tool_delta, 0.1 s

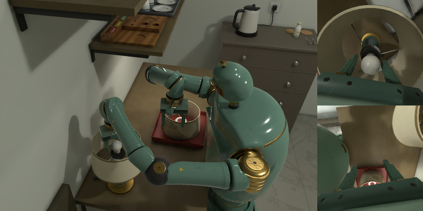R 73 768 849, 0 100 0, -100 0 5, 70. L -163 831 769, 1 100 0, -92 1 -39, 64. Base. Camera 1083, 1 62 78, 100 -1 0

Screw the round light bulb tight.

R500500500 L501500483500500500500 B500500500
